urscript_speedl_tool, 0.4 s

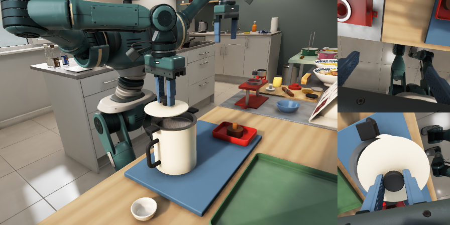R -20 214 594, -2 100 0, -67 -1 74, 31. L 226 97 969, 0 100 0, -70 0 -72, 110. Base. Camera 424, -2 39 92, 100 6 0

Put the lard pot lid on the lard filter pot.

speedl(in_tool([-0.002, -0.059, 0.050, 0.00, 0.00, 0.00]), a=5) # right
rq_move(206) # right
speedl(in_tool([0.000, 0.000, 0.000, 0.00, 0.00, 0.00]), a=5) # left
rq_move(0) # left
set_base([0.000, 0.000, 0.000])
